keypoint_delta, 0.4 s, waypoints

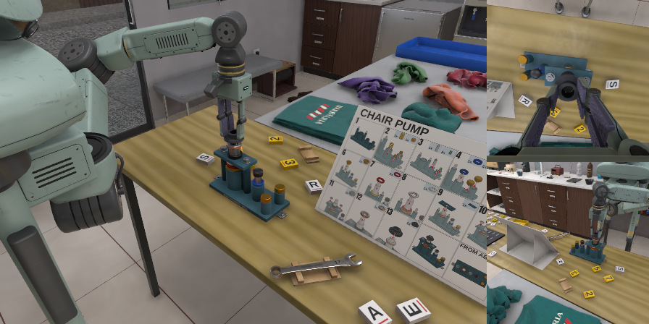R -35 407 785, 0 100 0, -78 0 62, 31. Base. Camera 598, -1 54 84, 100 2 0

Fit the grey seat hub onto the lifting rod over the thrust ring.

R500508500493500505507500494 B500500500
